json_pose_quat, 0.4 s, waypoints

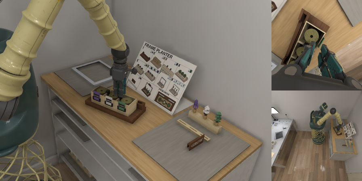R 593 -18 158, 0 1 -100, -60 -80 -1, 21. Base. Camera 260 -1174 915, 29 80 -53, 95 -32 4
{"arm": {"position": [0.593, -0.018, 0.158], "rotation": [0.005, -0.949, 0.314, 0.000], "gripper": 0.021}, "base": [0.000, 0.000, 0.000]}

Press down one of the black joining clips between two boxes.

{"arm": {"position": [0.576, 0.031, 0.171], "rotation": [0.001, -1.000, 0.014, 0.002], "gripper": 0.036}}
